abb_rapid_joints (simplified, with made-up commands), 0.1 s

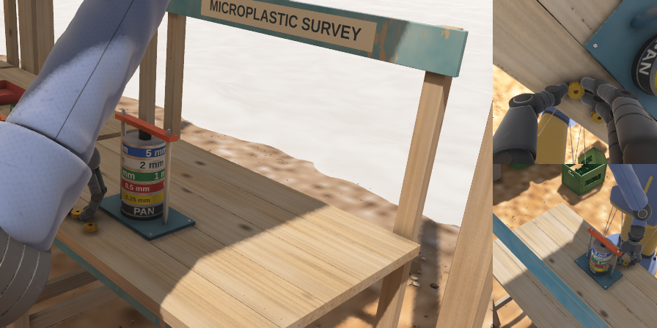R joints 136 -10 -122 112 -37 28 -92, 536 237 22, 0 0 -100, 56 -83 0, 21, tips 0 -23 176, 15 19 178, -15 22 178. Torso joints 467. Base. Camera -196 -837 652, 74 58 -36, 64 -76 9
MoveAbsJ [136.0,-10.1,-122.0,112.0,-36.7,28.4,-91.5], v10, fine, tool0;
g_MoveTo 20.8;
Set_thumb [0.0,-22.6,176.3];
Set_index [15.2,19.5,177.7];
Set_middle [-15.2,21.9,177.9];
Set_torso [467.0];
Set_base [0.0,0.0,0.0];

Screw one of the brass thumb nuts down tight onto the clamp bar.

MoveAbsJ [135.9,-10.3,-122.1,112.0,-36.8,28.4,-91.5], v10, fine, tool0;
g_MoveTo 5.8;
Set_thumb [0.0,-11.9,173.4];
Set_index [15.2,11.5,174.7];
Set_middle [-15.2,11.9,174.8];
Set_base [-0.1,0.1,0.0];
